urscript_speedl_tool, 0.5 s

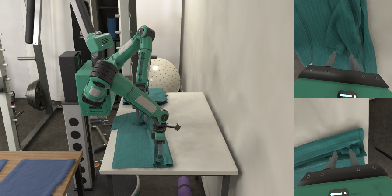R 54 801 1182, 1 100 1, -3 1 -100, 38. L -50 799 1544, 0 100 1, 93 0 -35, 43. Base. Camera 1657, -1 39 92, 100 2 0

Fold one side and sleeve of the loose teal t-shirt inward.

speedl(in_tool([-0.006, 0.004, 0.013, 0.00, 0.00, 0.00]), a=5) # right
rq_move(159) # right
speedl(in_tool([-0.002, -0.010, 0.013, -0.01, 0.00, 0.10]), a=5) # left
rq_move(146) # left
set_base([0.000, 0.000, 0.000])
